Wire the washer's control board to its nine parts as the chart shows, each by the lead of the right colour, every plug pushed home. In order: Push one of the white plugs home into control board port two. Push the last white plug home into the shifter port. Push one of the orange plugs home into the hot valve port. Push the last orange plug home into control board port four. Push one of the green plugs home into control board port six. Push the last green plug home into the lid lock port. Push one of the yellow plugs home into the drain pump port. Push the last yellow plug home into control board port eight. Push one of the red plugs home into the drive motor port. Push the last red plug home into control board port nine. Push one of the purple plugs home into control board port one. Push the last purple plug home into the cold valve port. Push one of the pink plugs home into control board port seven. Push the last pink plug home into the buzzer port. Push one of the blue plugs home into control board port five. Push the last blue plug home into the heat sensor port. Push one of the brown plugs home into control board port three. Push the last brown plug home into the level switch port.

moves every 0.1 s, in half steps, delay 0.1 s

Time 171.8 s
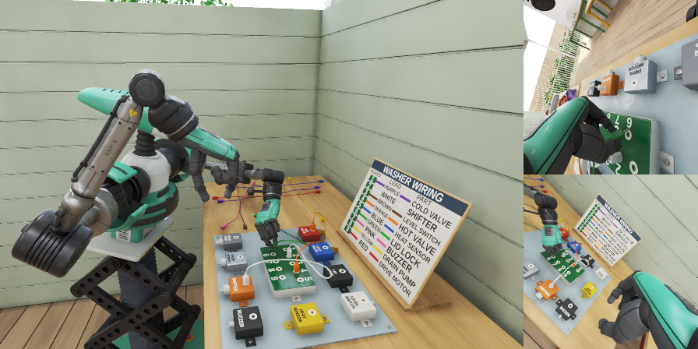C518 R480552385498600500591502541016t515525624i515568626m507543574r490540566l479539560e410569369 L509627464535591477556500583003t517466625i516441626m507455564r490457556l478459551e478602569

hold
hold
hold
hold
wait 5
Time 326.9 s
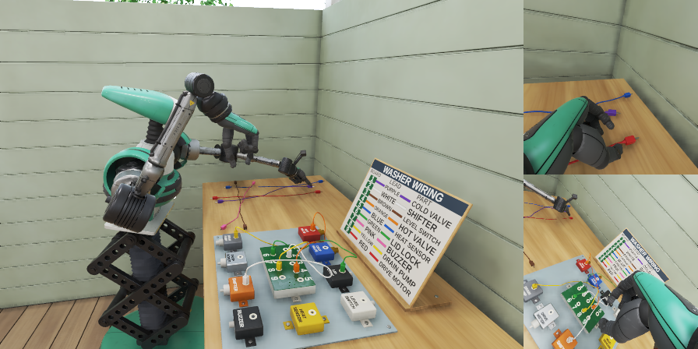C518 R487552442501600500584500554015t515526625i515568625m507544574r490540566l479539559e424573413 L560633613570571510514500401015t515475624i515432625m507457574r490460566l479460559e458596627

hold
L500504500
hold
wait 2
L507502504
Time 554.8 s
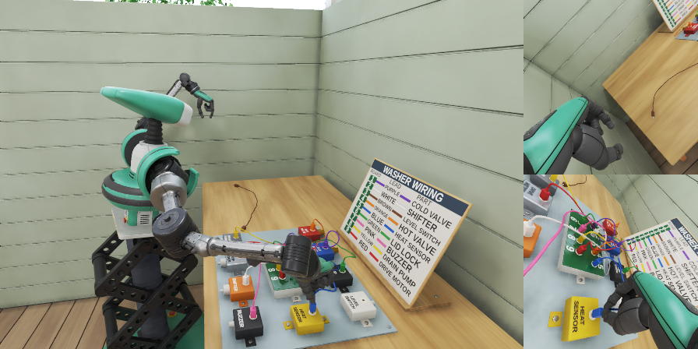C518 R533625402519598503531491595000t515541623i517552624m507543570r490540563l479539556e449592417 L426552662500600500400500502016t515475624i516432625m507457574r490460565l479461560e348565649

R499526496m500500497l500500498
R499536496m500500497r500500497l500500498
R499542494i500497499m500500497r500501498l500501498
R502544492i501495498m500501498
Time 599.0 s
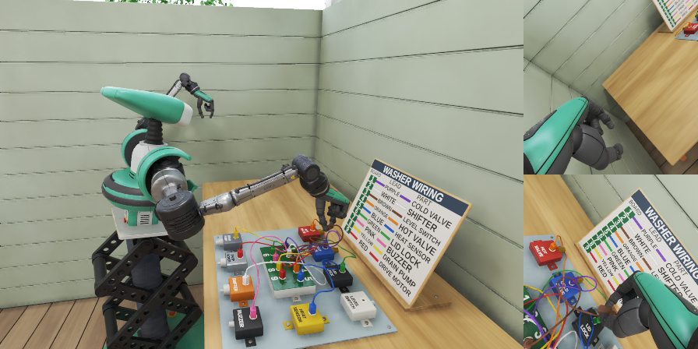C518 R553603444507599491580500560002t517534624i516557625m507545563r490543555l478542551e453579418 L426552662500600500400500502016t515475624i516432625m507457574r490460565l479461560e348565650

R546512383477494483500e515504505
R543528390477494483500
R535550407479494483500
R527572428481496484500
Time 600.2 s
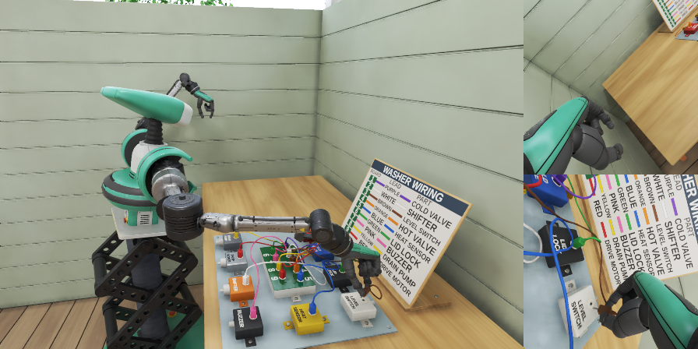C518 R567626411527591468576500565003t517534625i516558626m507545563r490543555l478542551e454581418 L426552662500600500400500502016t515475624i516432625m507457574r490460565l479461560e348565650

Rr500500501l500500501
R502500500
R505504505
R509508508
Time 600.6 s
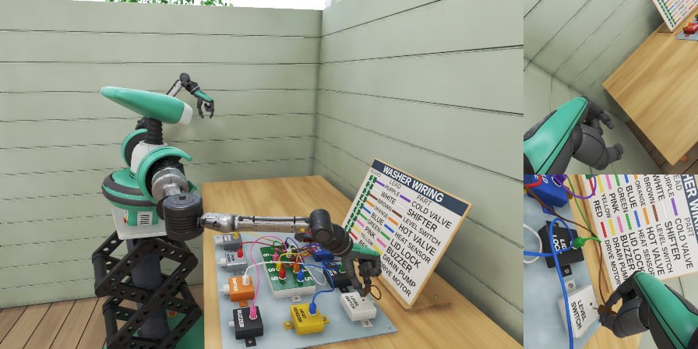C518 R567627411527591468576500565003t517534625i516558626m507545563r490543557l478542552e454581418 L426552662500600500400500502016t515475624i516432625m507457574r490460565l479461560e348565650

R509510508
R505508503
R504506501
R505506497
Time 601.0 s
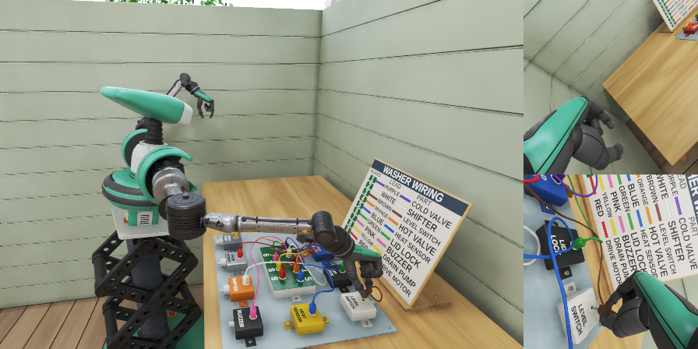C518 R568629412527591468576500565003t517534625i516558626m507545563r490543557l478542552e456581419 L426552662500600500400500502016t515475624i516432625m507457574r490460565l479461560e348565650

R507506497
R507506497
R504506499
R500506500
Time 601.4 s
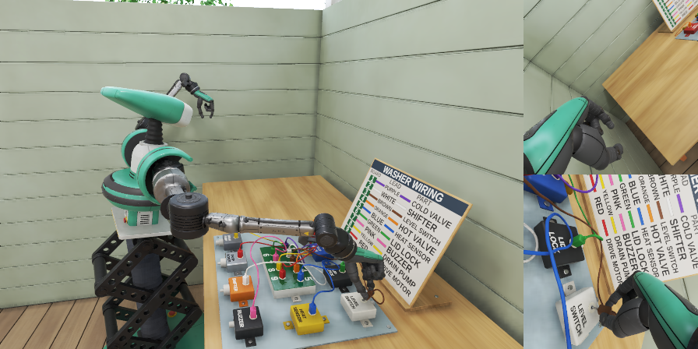C518 R569630412527591468576500565003t517534625i516558626m507545563r490543557l478542552e457581420 L426552662500600500400500502016t515475624i516432625m507457574r490460565l479461560e348565650

R495504503
R494500507
R492500509
R493500507t502509497i502489496
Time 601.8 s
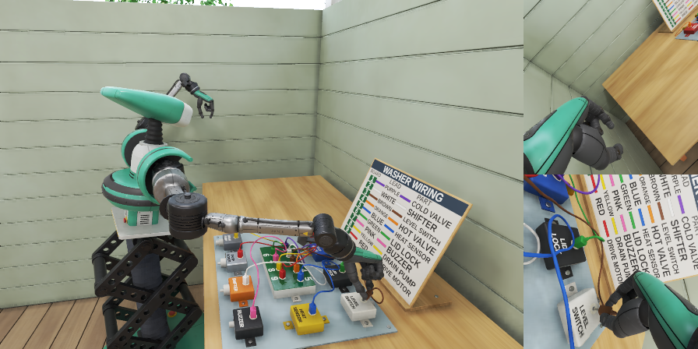C518 R569630413527591468576500565003t516534625i516558626m507545563r490543557l478542552e456581419 L426552662500600500400500502016t515475624i516432625m507457574r490460565l479461560e348565650

R493502507t502511496i502487495
R494502507500498500500t502513496i503486495r500500499l501500499
Rt501508498i501492497m500500499
Rt501510498i501491497
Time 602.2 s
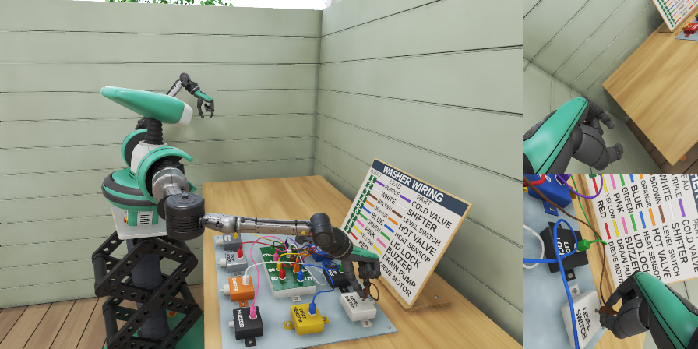C518 R567630414528591468575500566003t516533624i516557626m507545563r490543556l478542551e454581418 L426552662500600500400500502016t515475624i516432625m507457574r490460565l479461560e348565650

Rt501512497i501489496
Rt502511497i502490497
R500500500t502512496i502489496
Rt503516495i503484494
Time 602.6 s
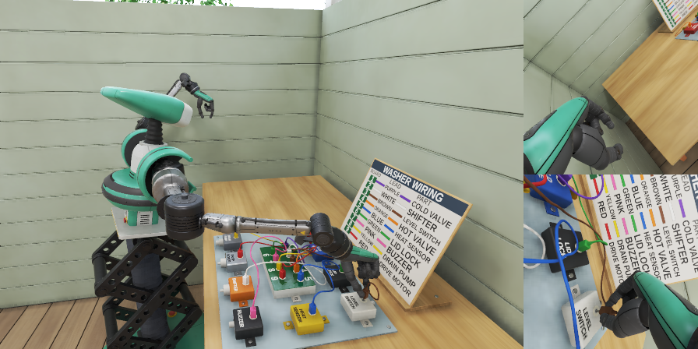C518 R567630414528591468575500566003t516534625i516558626m507545563r490543556l478542551e454581418 L426552662500600500400500502016t515475624i516432625m507457574r490460565l479461560e348565650

R502500500t503518494i503482493
R502502500t502512496i502487495
Rt502509498i501491497r499501500
R500504500t502510497i501490496
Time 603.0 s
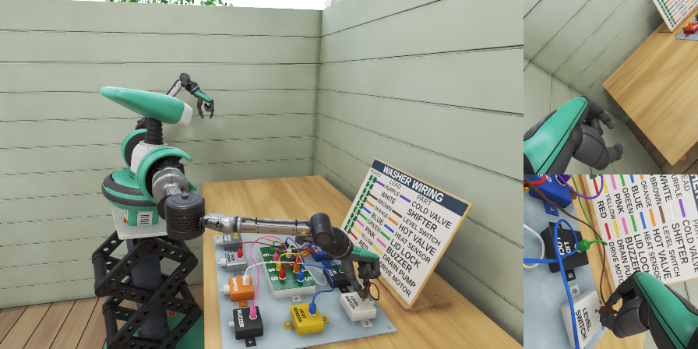C518 R568630414528591468575500566003t516533625i516557625m507545563r490543556l478542551e455581418 L426552662500600500400500502016t515475624i516432625m507457574r490460565l479461560e348565650

R498506500t502513496i502488495
R498508498t502515495i502486495
R498510498t503517494i503484494
R500512498t503518494i503482493
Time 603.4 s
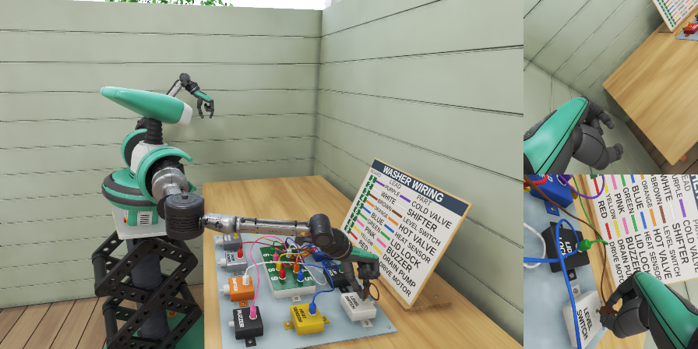C518 R567631414528591468575500566002t516534624i516558625m507545563r489543556l478542551e455581418 L426552662500600500400500502016t515475624i516432625m507457574r490460565l479461560e348565650

R500512500t504519493i504480491
R500512498
hold
Ri499480491
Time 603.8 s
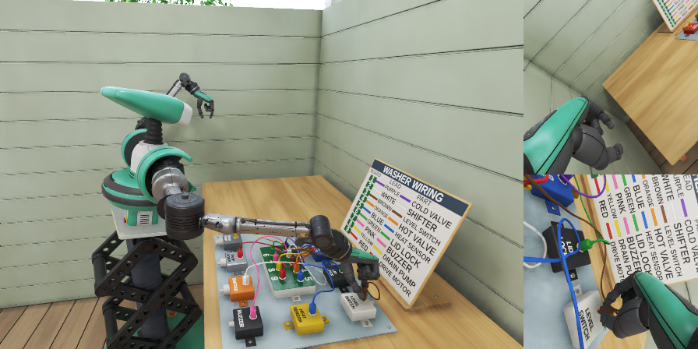C518 R568632414528591468575500566001t515534624i522556625m507545562r489543556l478542551e455581418 L426552662500600500400500502016t515475624i516432625m507457574r490460565l479461560e348565650

hold
Rt507520493
Ri501482493
hold
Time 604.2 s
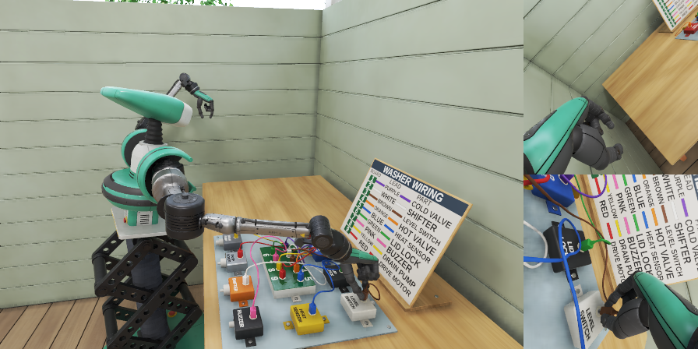C518 R567632414528591468575500566002t516533624i517556625m507545562r489543556l478542551e455581418 L426552662500600500400500502016t515475624i516432625m507457574r490460565l479461560e348565650

hold
hold
hold
hold
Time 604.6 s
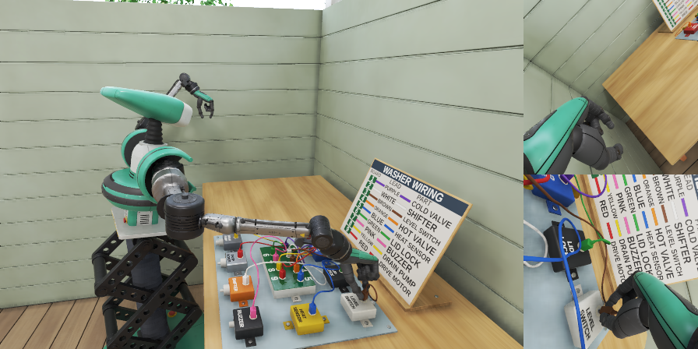C518 R567632414528591468575500566002t517534624i516557625m507545562r489543556l478542551e455581418 L426552662500600500400500502016t515475624i516432625m507457574r490460565l479461560e348565650

R502502500t503512496i502489496
R502500500t500502499i500498499
R504498499507500506500t500499500i500501500
R505496497514500511500t500499500i500501500
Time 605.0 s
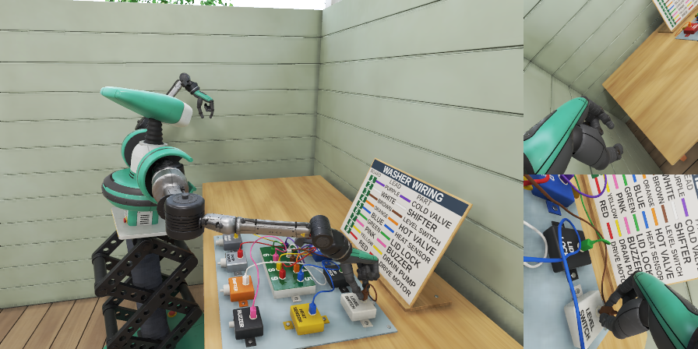C518 R567632414526592470575500566004t517532624i516558625m507545562r489543556l478542551e455581419 L426552662500600500400500502016t515475624i516432625m507457574r490460565l479461560e348565650

R505486497519500516500t500498500i500502500
R503476496521500517500t500498500i500503500
R501470496519500516500t499496500i499506500m500499503r500498502l500499502
R501470496518500514500m500499504r500499503l500499503
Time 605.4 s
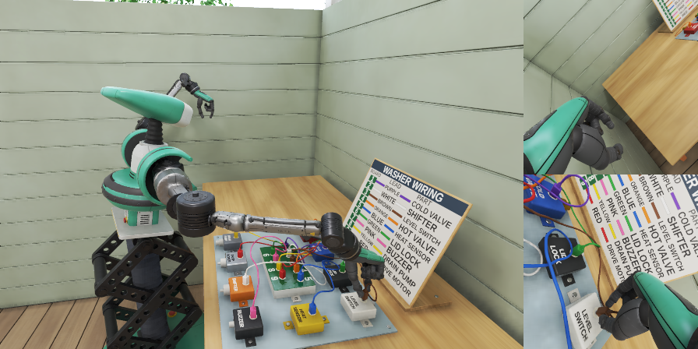C518 R568628414516597482575500566008t517529625i516561626m507545563r490543556l478541551e463580422 L426552662500600500400500502016t515475624i516432625m507457574r490460565l479461560e348565650

R500480498510500510500t498499500m500499508r500498507l501498506
Rr500500504l500500504
Rr500499503l500500502
Rm499500502r500500502l500500502
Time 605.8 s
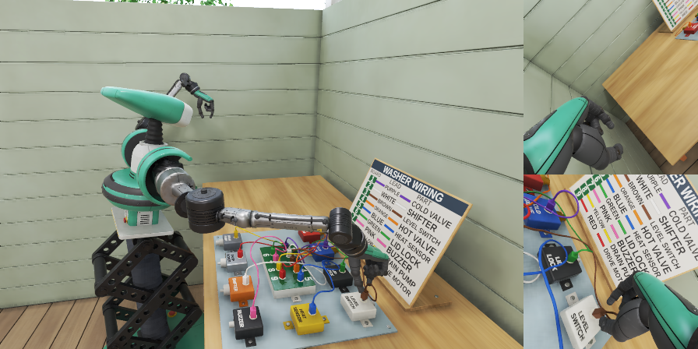C518 R568626414511598487575500566011t515528625i515565626m507544571r490541562l478540556e466579425 L426552662500600500400500502016t515475624i516432625m507457574r490460565l479461560e348565650

Rm499500502
R498500500500500498500t500506500i500494500m500500504r500499504l501499503
R496498497503500496500m500500503
R495498495505498495500i501494500
R496498497506498493500t500505500i501495500
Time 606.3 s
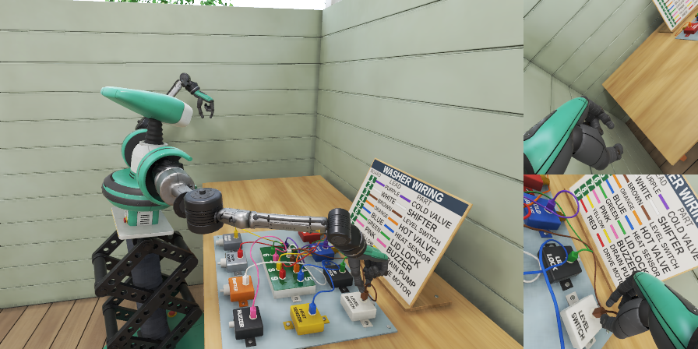C518 R567625413514598489575497566003t515534625i516560626m506543574r490540566l479539559e465580424 L426552662500600500400500502016t515475624i516432625m507457574r490460565l479461560e348565650

R498500498506498493500t500504499i501494499
R498500500506500493500t501513496i502487495m500500498r500500497l500500498
R500502500505500495500t500502499i500497499m500501500r501500500l500500501
Rt500499501i500503501m500500501l500500501
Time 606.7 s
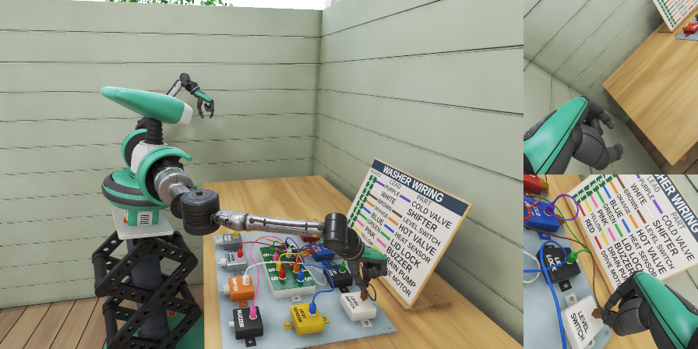C518 R567626413518598492574491566000t516539623i517553624m506544573r490540565l478539558e463580423 L426552662500600500400500502016t515475624i516432625m507457574r490460565l479461560e348565650

R500504500t500501500i500500501m500500501r500500501
R498510498t501506498i501495498m500500498r499501498l501500498
R500514498t500499500i500501500m500500499r499500500l501500500
R498516498m500500501
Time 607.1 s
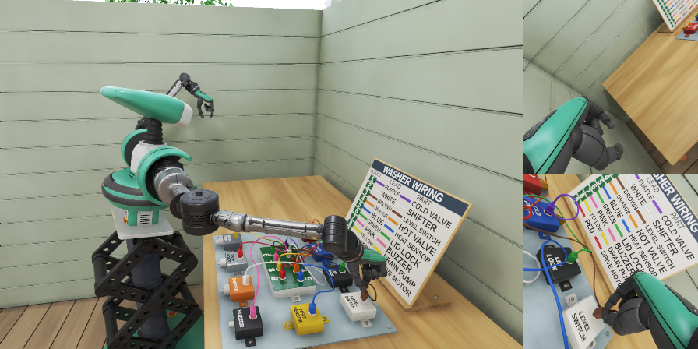C518 R567627413519598493574491566000t515539623i517555625m506544573r490540565l479539559e463580423 L426552662500600500400500502016t515475624i516432625m507457574r490460565l479461560e348565650

R500516498t500497501i499502501l500500501
Rt500502499i500497499m500500501
R500510498t501507498i501493497m500500497r500501498l500500498
R502502498500500500500t501510497i502490496r500500497
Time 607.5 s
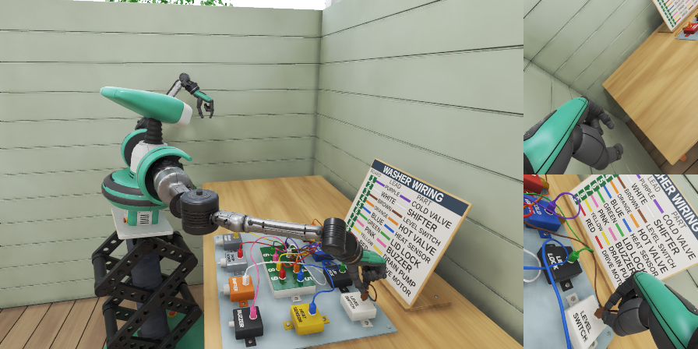C518 R567627413519598493574491567000t515538623i516555625m506544574r490540566l479539559e463580423 L426552662500600500400500502016t515475624i516432625m507457574r490460565l479461560e348565650

Rm500500497l501500497
Rm500500497r500500497
Rm500500497r500500497l501501497
Rm500500497
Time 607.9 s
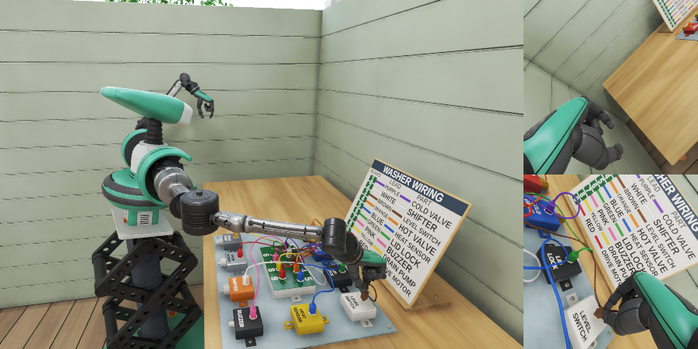C518 R567627413519598493574490566000t515539624i517554624m506544569r490540561l479540555e463580423 L426552662500600500400500502016t515475624i516432625m507457574r490460565l479461560e348565650

Rt501508497m500500497r500500497l500500498
R500506498500500502500i501492497m500500497l500500498
R500510498
Rm500500497r500501497l500501498
hold
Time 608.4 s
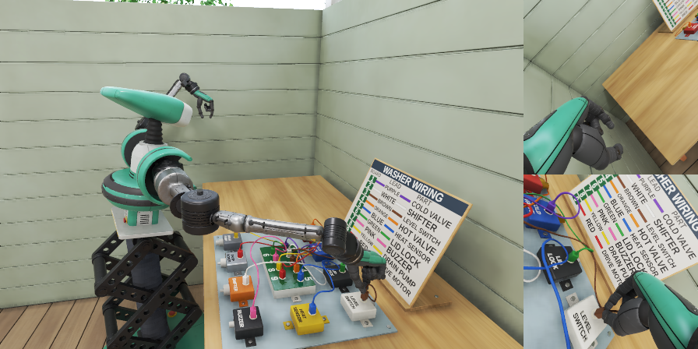C518 R567627413519598493574491566000t515539623i517554624m506544566r490540558l478540553e463580423 L426552662500600500400500502016t515475624i516432625m507457574r490460565l479461560e348565650

Rt501510497i501490497m500500497l500501498
Rm500501498r500501499
Ri502491497l500501499
R500514498502500498500t501508497i501492497r500502499
R499518496508500491500t501506498i501494498
